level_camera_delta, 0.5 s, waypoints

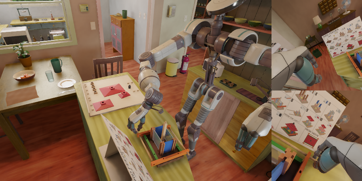R 24 776 690, 1 100 0, -93 1 -37, 3, tips 22 46 153, 34 70 154, 9 70 154. L 405 474 365, 0 100 0, 77 0 63, 15, tips 21 -33 153, 23 -83 155, 8 -54 93. Base. Camera 822, 1 56 83, 100 -2 0

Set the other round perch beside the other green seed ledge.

R504500489500500500497t503520493i498490496m499490495 L500500500500500500499t500500500i500501500m500500500 B500500500
